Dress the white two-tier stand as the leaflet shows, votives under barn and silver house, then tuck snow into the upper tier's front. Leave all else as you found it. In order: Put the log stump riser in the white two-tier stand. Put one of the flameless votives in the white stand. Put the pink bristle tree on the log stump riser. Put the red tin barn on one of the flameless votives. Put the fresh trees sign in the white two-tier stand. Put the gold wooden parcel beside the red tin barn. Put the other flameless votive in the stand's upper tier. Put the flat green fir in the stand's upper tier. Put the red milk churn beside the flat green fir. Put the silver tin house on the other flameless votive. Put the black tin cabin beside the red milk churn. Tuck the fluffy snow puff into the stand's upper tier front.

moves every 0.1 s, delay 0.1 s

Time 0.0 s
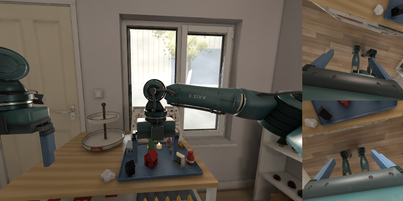C508 R506562327500600501599500512110e578519306 L430548304500600500599500511110e392504240 E494507

hold
E503510
E511535
E522569
E532599
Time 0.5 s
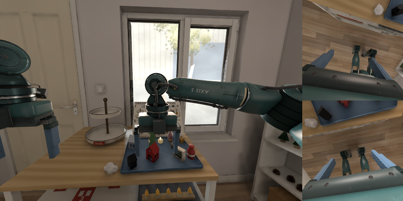C512 R508560326500600501600500510110e580517303 L432546305500600500600500509110e393503242 E495511

E537615
E535611
E528589
E517555
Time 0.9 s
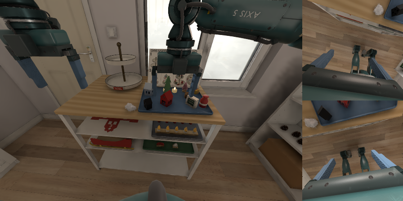C539 R523550323500600501600500494110e590507290 L444536314500600500600500493110e396493259 E504538

hold
hold
hold
hold
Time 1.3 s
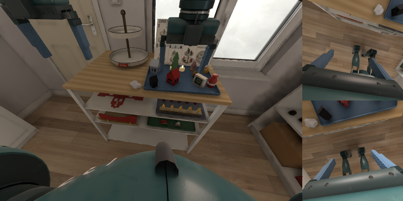C547 R527547323500600501599500490110e593504287 L448533318500600500599500489110e397490264 E506546

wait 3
R500497500e500497500 L500497500e500497500
R500492500e500492500 L500492500e500492500
R500486500e500486500 L500486500e500486500
R500481500e500481500 L500481500e500481500
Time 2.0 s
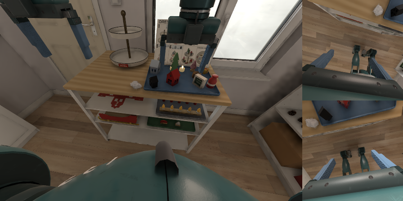C547 R527547323500600501599500490110e593505287 L448533318500600500599500489110e397491264 E506546

R500477500e500478500 L500477500e500478500
R500474500e499477500 L500474500e501477500
R500475500e499477499 L500475500e501477499
R500477500e499478500 L500477500e501478500
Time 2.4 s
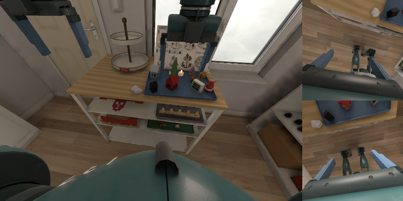C547 R527546323500600501599500490110e593505287 L448532318500600500599500489110e398491264 E506546

R500479500e500479500 L500479500e500479500
R500479500e500479500 L500480500e500479500
R500479500e500479500 L500479500e500479500
R500480500e500479500 L500480500e500479500
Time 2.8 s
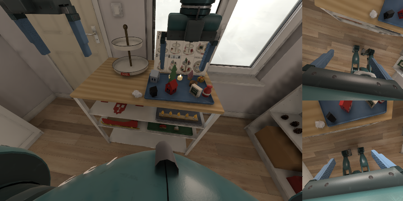C547 R527545323500600501599500490110e593505287 L448532318500600500599500489110e398491264 E506546

R500480500e500479500 L500480500e500479500
R500479500e500479500 L500479500e500479500
R500478500e500479500 L500478500e500479500
R500478500e500479500 L500479500e500479500
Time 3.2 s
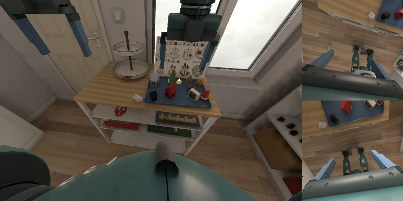C547 R527545323500600501599500490110e593505286 L448532318500600500599500489110e398490264 E506546

R500479500e500479500 L500479500e500479500
R500480500e500480500 L500480500e499480500
R500480500e500480500 L500480500e500480500
R500480500e500480500 L500480500e500480500
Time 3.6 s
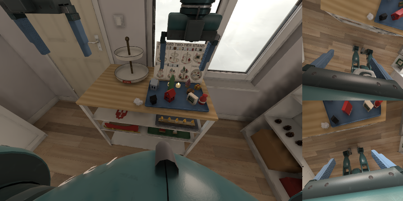C547 R527545323500600501599500490110e593505287 L448532318500600500599500489110e398490264 E506546

R500480500e500480500 L500480500e500480500
R500481500e500480500 L500481500e499480500
R500483500e501480500 L500482500e499480500
R500486500e501481501 L500486500e498481501
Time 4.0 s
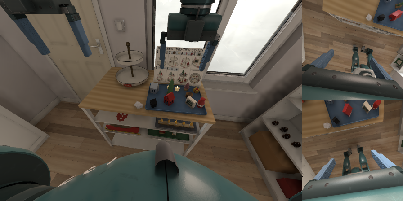C547 R527546323500600501599500490110e593505287 L448532318500600500599500489110e398491264 E506546

R500491500e501488501 L500491500e498487500
R500496500 L500496500
hold
hold
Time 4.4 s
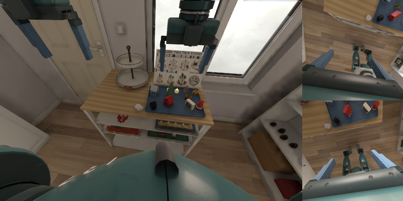C547 R527547323500600501599500490110e593504287 L448534318500600500599500489110e397490264 E506546

R500499500
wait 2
B500502497
B501505492
B503509486
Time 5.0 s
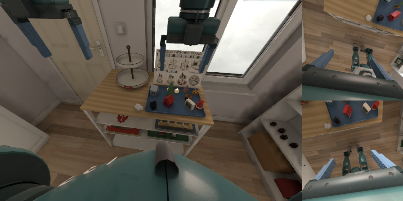C547 R527547323500600501599500490110e593504287 L448533318500600500599500489110e397490264 E506546

B504513480
B504517475
B505521470
B506524465
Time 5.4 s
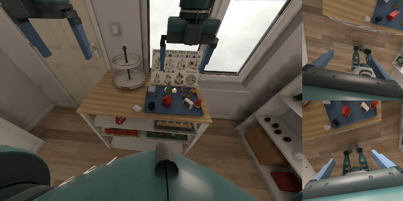C547 R527547323500600501599500490110e593504287 L448533318500600500599500489110e397490264 E506546

B508526460
B509528456
B509531452
B509534449
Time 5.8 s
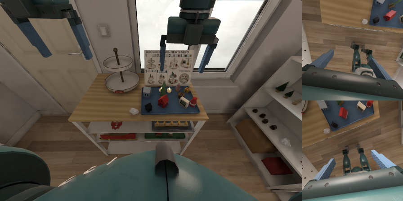C547 R527547323500600501599500490110e593504287 L448533318500600500599500489110e397490264 E506546

B510535447
B511536445
B511537443
B511539441
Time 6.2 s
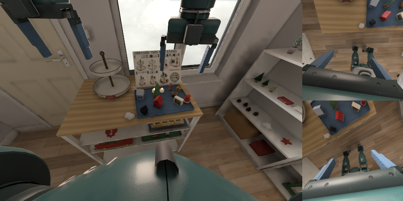C547 R527547323500600501599500490110e593504287 L448533318500600500599500489110e398490264 E506546

B512539441
B512538441
B511538442
B511537444
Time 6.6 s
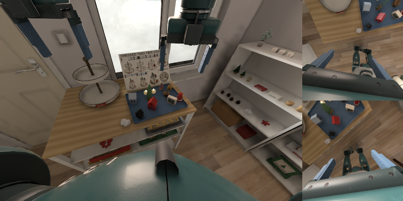C547 R527547323500600501599500490110e593504287 L448533318500600500599500489110e398490264 E506546

B511536446
B510534448
B509532450
B508530454
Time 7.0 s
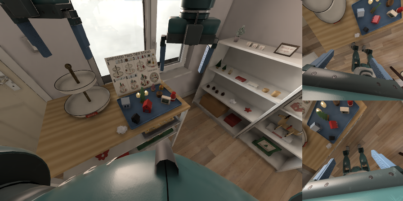C547 R527547323500600501599500490110e593504287 L448533318500600500599500489110e398490264 E506546

B508527459
B507524463
B506521467
B505518472
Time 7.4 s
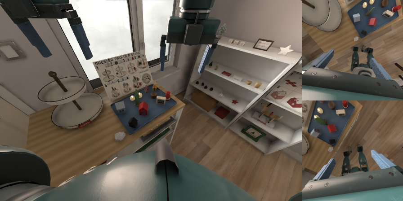C547 R527547323500600501599500490110e593504287 L448533318500600500599500489110e398490264 E506546

B504515478
B502511484
B501507490
B501503495
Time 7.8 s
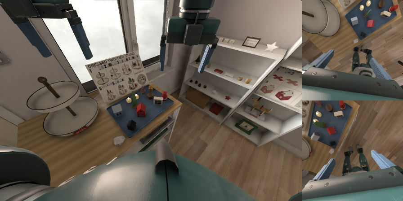C547 R527547323500600501599500490110e593504287 L448533318500600500599500489110e398490264 E506546

hold
hold
hold
hold
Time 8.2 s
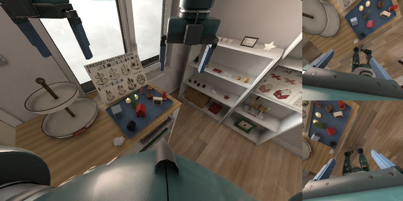C547 R527547323500600501599500490110e593504287 L448533318500600500599500489110e397490264 E506546

R515500493 L496506498500500500462
R532500486 L490515497
R546500481 L482528493
R552500478e544509470 L475539489500499500500
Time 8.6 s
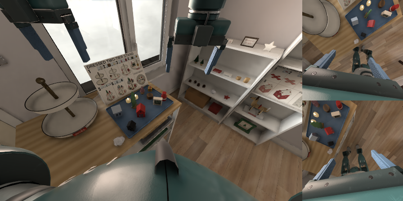C547 R534547320500600501599500490110e600505284 L446536317500600500599500489095e395492263 E506546

R557500476e546512463 L471549485501499500500
R561500474e546517458 L470554482502499500500
R564500472e543521455 L473556481502499500500
R562500473e537523455 L476555480502499500500
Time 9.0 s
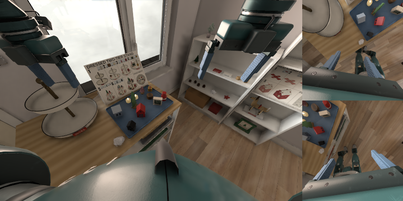C547 R558547310499600501599501490110e619511268 L434556311500600501600500490072e382508258 E506546

R550500479e526520463 L481547482502499500500
R537500484 L487538485
R532500487 L489533487501500501500e497585497
R533500487 L489536487502500501500e506582489
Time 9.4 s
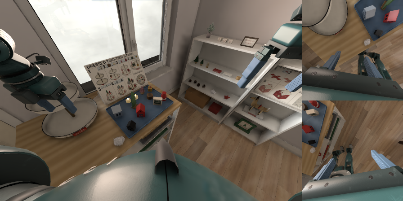C547 R580547301499600501599501490110e631520252 L426577304501600504600499491072e371541254 E506546

R535500485 L487542485502499501500e510570473
R528500487 L491542489503499501500e511548469
R514500494 L500535499504501501500e507524479
L510524510504502500500
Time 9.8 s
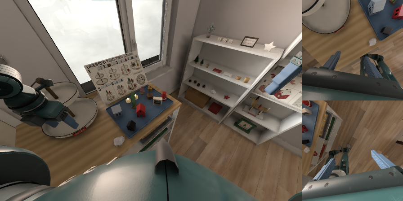C547 R593547295500600501599500490110e636527242 L423594299501600508600499491072e375571245 E506546

L516514516504503500500
L519507519504503500500
L520504519504503499500e495471526
L519503519503502499500e500489526
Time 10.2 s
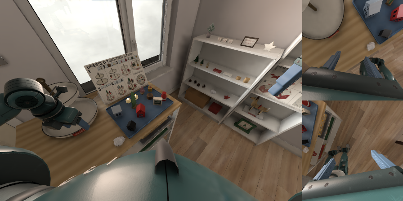C547 R594547295500600501599500490110e636527241 L429602305502599514599500487072e374566248 E506546

L517502518503501499500e510515526
L517501518e515530526
L518501517502501499500
L518500517502501500500
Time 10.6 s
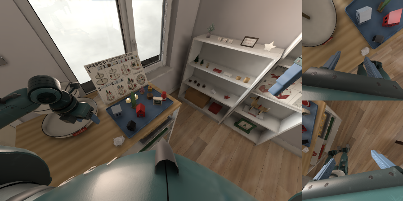C547 R594547295500600501599500490110e636527242 L437603312503598518599500485072e377569259 E506546

L521501519502500500500
L533501529502500499500e531524540
L544502539502500499500e543523550
L550501544502499500500
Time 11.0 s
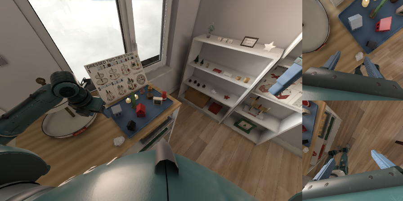C547 R594547295500600501599500490110e636527242 L447603322504598521599500484072e387580273 E506546

L551502543502497500500
L550504543
L548507544502497499500e541491537
L546512546504496499500e535486531
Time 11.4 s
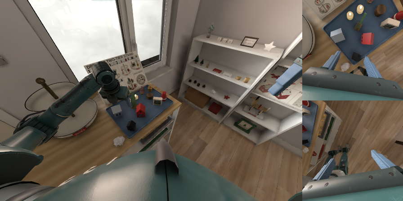C547 R594547295500600501599500490110e636527242 L469604340503597523599500487072e410586294 E506546

L543518547506496499500e537492523
L540525547508497499500
L536530548509497498500
L531534547511497498500
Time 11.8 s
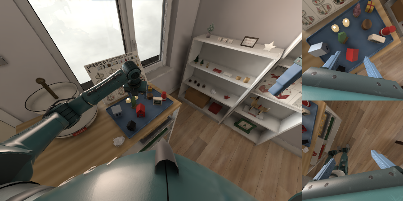C547 R594547295500600501599500490110e636527242 L488611360501595530600501492072e427582305 E506546

L526535543512497499500
L520533536511498499500
L515527528509498499500
L508520519507499499500
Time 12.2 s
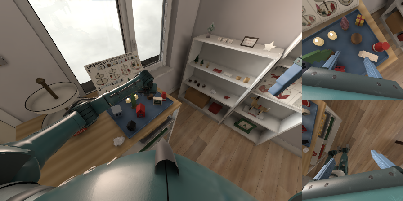C547 R594547295500600501599500490110e636527242 L500624378501590544600501496072e441584307 E506546

L504513511
L501507505502500499500
hold
hold
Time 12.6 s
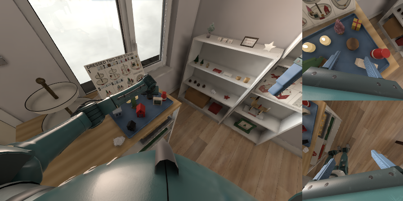C547 R594547295500600501599500490110e636527242 L503630384501587550600501497072e446585306 E506546

hold
L498503505
L497506512500499499500
L497512520
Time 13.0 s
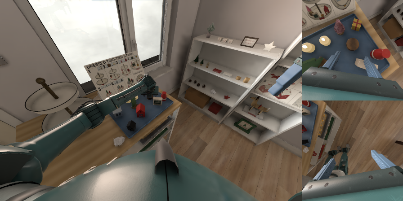C547 R594547295500600501599500490110e636527242 L503631385501587550600500497072e446585306 E506546

L497519524
L498524522
L500525518500500500500
L500522513
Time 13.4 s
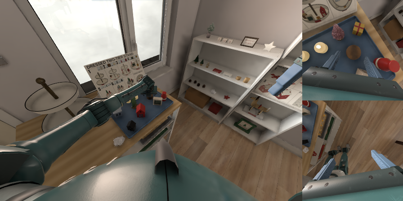C547 R594547295500600501599500490110e636527242 L501638394502587550600499498072e454583307 E506546

L500517510
L500512506
L501507504500500500469
L500503502
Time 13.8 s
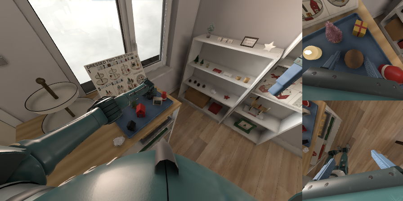C547 R594547295500600501599500490110e636527242 L501646399502587550600499498072e465579308 E506546

hold
hold
hold
hold
